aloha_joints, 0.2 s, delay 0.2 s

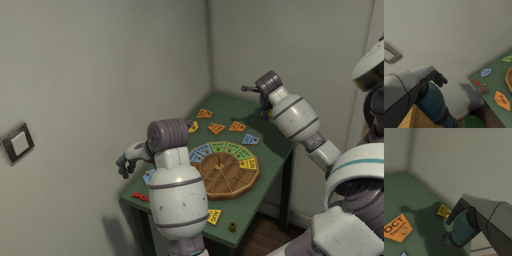R joints 32 12 21 109 -25 -103 48, 588 -555 82, 1 1 -100, 17 -99 -1, 11, tips 21 36 153, 23 80 155, 9 55 93. L joints 58 27 -19 122 28 -112 32, 673 188 315, 0 0 -100, -100 0 0, 119, tips 21 14 152, 30 -130 154, 6 -130 154. Torso joints 511. Base. Camera 45 870 1205, 43 -66 -62, -86 -50 -8
[1.010, 0.468, -0.337, 2.125, 0.492, -1.955, 0.554, 1.00, 0.021, 0.014, 0.152, 0.030, -0.130, 0.154, 0.006, -0.130, 0.154, 0.558, 0.207, 0.360, 1.906, -0.428, -1.806, 0.840, 0.09, 0.021, 0.036, 0.153, 0.023, 0.080, 0.155, 0.009, 0.055, 0.093, 0.511, 0.000, 0.000, 0.000]

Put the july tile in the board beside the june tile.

[1.009, 0.468, -0.337, 2.124, 0.492, -1.954, 0.554, 1.00, 0.021, 0.014, 0.152, 0.030, -0.130, 0.154, 0.006, -0.130, 0.154, 0.692, 0.212, 0.418, 1.691, -0.634, -1.895, 1.108, 0.09, 0.021, 0.036, 0.153, 0.023, 0.080, 0.155, 0.009, 0.055, 0.093, 0.511, 0.000, 0.000, 0.000]
